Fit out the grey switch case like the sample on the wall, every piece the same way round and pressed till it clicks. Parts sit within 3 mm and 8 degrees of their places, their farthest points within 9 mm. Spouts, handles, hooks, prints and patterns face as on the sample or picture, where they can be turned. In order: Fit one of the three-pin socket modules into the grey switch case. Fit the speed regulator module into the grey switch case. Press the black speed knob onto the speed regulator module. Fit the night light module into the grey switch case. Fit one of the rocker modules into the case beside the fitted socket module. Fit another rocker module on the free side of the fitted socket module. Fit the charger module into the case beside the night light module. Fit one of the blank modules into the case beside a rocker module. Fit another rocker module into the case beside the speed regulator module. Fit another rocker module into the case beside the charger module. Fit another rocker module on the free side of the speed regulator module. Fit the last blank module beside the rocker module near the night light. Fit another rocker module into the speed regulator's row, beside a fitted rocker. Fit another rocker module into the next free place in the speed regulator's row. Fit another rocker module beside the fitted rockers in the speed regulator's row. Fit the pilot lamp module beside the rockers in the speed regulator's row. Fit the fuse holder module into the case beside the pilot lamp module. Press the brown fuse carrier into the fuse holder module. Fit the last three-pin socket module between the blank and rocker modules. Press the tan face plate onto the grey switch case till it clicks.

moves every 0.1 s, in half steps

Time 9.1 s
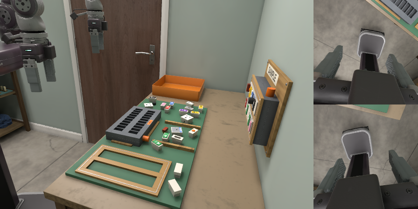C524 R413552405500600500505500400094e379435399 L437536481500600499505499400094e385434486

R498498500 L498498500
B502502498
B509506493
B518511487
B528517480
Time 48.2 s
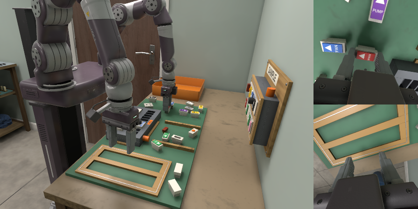C524 R478590376500600499588500453055e449474399 L518611494500600500467500406044e498488500

R504500511500508500500 L498472500
R514504527500520498500 L498440500500504500500
R526508543500532498500 L494418499500510500500
R538510557500544500500 L481424495500522500500
R544512568500552500500 L467446491500538500500
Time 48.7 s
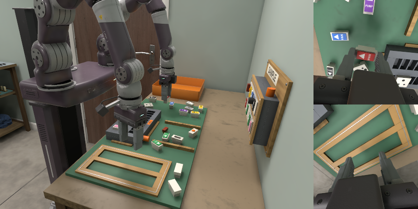C524 R484592384500600499575500434055e453475403 L516596493500600500460500409044e489476502

R547514572500556500500e519508521 L454472485500556502500e469470491
R549514575500558500500 L443490479500570502500
R549514573500558498500 L437498478500576500500
R549516573500558498500 L435498478500578500500
R549514575502558498500 L433498477500578502500
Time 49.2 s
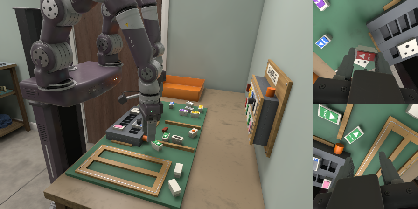C524 R499597406499600499526499403055e462480414 L500593487501600500410501456044e480470499

R549514575502558498500 L435500478500578502500
R549514573500558498500 L437502478500578502500
R548514570500556498500 L439504478500576502500
R541512563502548498500 L444510481498566502500
R533510550502538498500 L454516485498552502500
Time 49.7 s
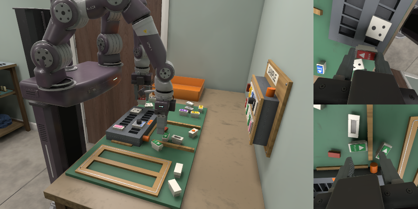C524 R510600422500600499481499402055e471486425 L486594482500600500401500516044e473469493

R521506532500524498500 L469516489500534500500e490514484
R510502516500512498500e511504508 L485510496500518500500e492508497
L492504499e498506500
R500498502502502500500 Le505500497
hold
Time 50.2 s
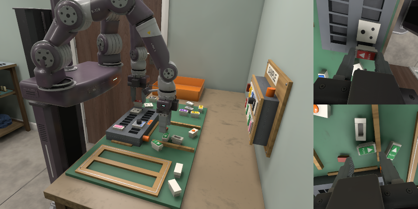C524 R513601427500600500469500405055e473488427 L482597481500600500405500533044e471471490

hold
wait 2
L498498500
R496498499 L496498497
hold
R498498500
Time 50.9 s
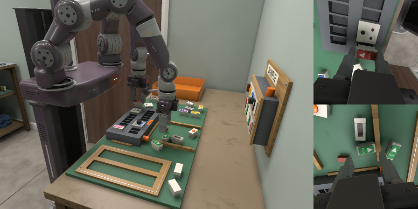C524 R513601427500600500469500405055e473488427 L482597480500600500405500533044e471471490

hold
hold
R500500500 L502502500500502500500
R500504498500498500500 L502508500
R501512496 L502514500
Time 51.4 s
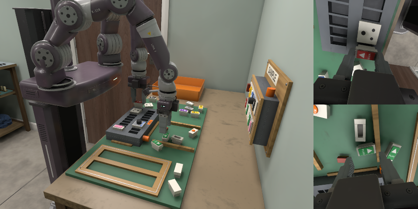C524 R513602426500600500469500405055e473488427 L482598480500600500406500533044e472472490

R501520496500498500500 L500516500
R501524496 L498516500e505516495
R500526498498498498500 L498514500e503516496
R498524500e504512503 L498514500e502514498
R498520500500498500500e516512499 L498516502e507516495
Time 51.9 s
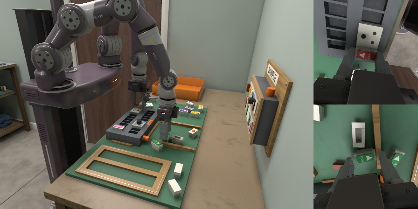C524 R514608426500600500471500404055e476493427 L482602480500600500406500533044e474476488

R500516500e514508498 L500518502e507518493
R500510500500500500460e510506500 L500520502e507520493
R498502502500500500460 L498522502e507522495
R498498502500500500460 L498524502
R500498500500500500490 L498518502
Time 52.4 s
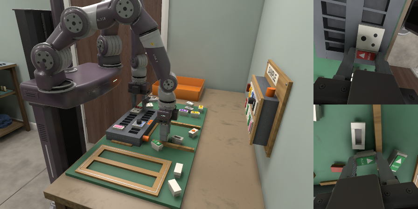C524 R513611426500600500471500404044e478495426 L482605480500600500406500533044e474479487

R500498500500500500490 L498514502
R500500500500500500490 L498506502
L498496502
L498494502
hold
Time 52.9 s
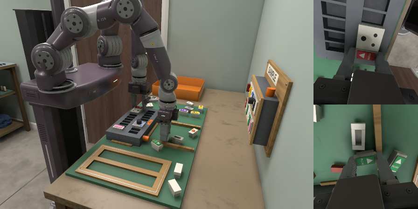C524 R514611426500600500471500404044e478495426 L482605480500600500406500533044e474479488

hold
L498494502
hold
hold
L498498502
hold
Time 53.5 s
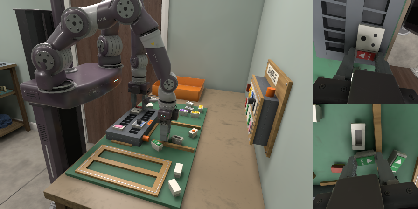C524 R514611426500600500471500404044e478494426 L482605480500600500406500533044e474479488

hold
hold
L498498500
hold
hold
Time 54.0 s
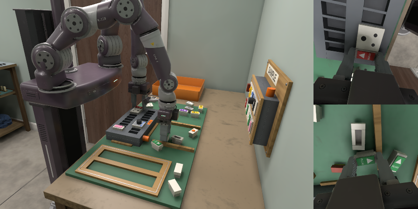C524 R514611426500600500471500404044e478495426 L482605480500600500406500533044e474479488

hold
L498498502500500500511
hold
hold
hold
R498496500 L498496500
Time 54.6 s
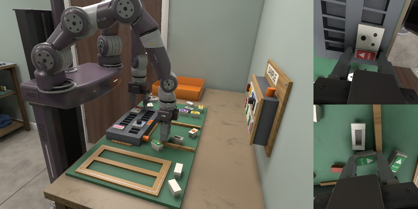C524 R514611426500600500471500404044e478495426 L482605480500600500406500533055e474479488

R498486500 L500484500
R498468502 L502470502
R497436504500498500500 L512464504500502500500
R491416509500492500500 L525468508500504500500
R478426521500476500500 L551482512500508500500
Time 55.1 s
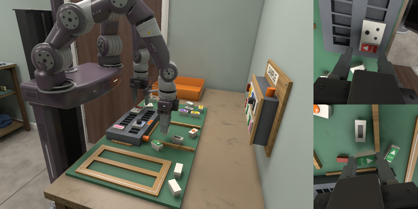C524 R513599426501600500474500404044e472486427 L485598481500600500406500535055e472474493

R464448535500460502500 L576494518500512500500
R452474549500444502500 L594500523502514500500
R442490560500430502500 L603500526502514498500
R435498563502424502500 L605500529500514498500
R431498564502424500500 L605500529500516498500
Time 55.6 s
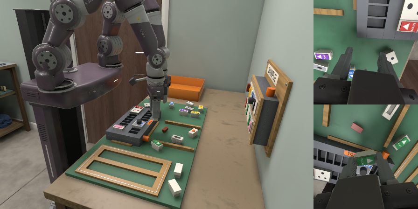C524 R502592438500600499520499402044e462477435 L507597486499600500411499545055e484477499

R431498564502424500500 L605500527500516498500
R433500564500422502500 L607500527501516496500
R433502562500424502500 L607502527503516496500
R436506561502426502500 L601508524502514498500
R443514554502436502500 L588516520500512498500
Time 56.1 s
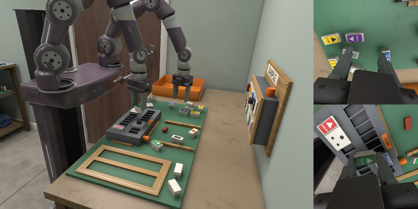C524 R483593456501600499582499443044e454474445 L538598493499600500419499558055e498486504

R455518541502450500500 L570522517500510498500
R470516526502468500500 L543518511501506496500
R484510514502484500500 L520510503
L506504499500502498500
R496500499500498500500
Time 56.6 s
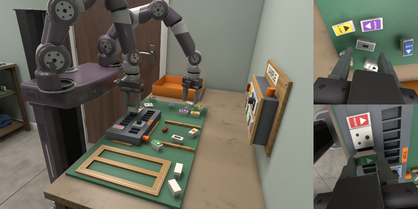C524 R477596463500600500594500467044e453475450 L549602496500600500422500563055e505492505

hold
hold
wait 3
R498500498 L496496497
hold
hold
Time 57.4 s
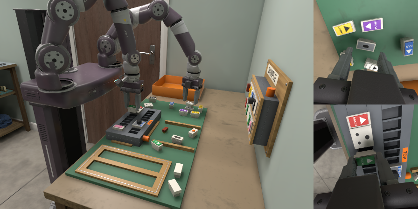C524 R477597463500600500594500467044e453475450 L549602495500600500422500563055e504492505

hold
R498502500 L498500498
R500508502 L498504498
R500514502 L496512497500502500500
R498518500 L496520497500504500500
R496518499 L497524495
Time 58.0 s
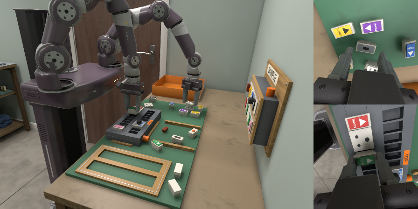C524 R477600463500600500594500467044e455477452 L549605495500600500423500564055e506494505

R496516499 L497524495500502500500
R496516499 L496522497
R498518498 L498520500
R498520498 L500514500500500498500
R498522500 L498508500500500498460
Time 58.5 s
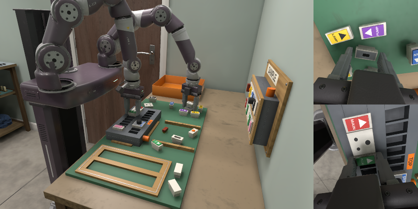C524 R477604463500600500594500467044e458481453 L549611495500600500424500565055e508498504

R498522500 L498502500500500500460
R498520500 L498498500500500500460
R498520500 L500498500500500500490
R498518500 L500498500500500500490
R498508500 L500498500500500500490
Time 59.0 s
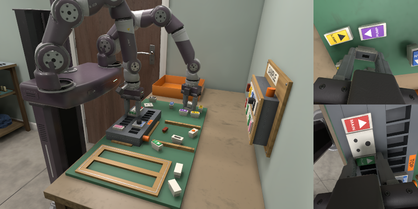C524 R477605463500600500594500467044e459482454 L548611495500600500424500565044e508499504

R498498500
R498496500
hold
hold
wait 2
R498496500500500500511
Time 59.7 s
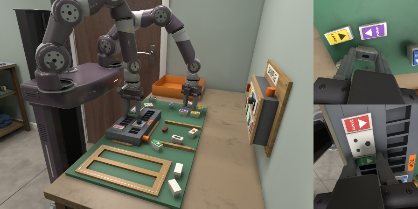C524 R477605463500600500594500467044e458482454 L549611495500600500424500565044e508499504

hold
hold
hold
R496494497 L498492498
R498482498 L498480498
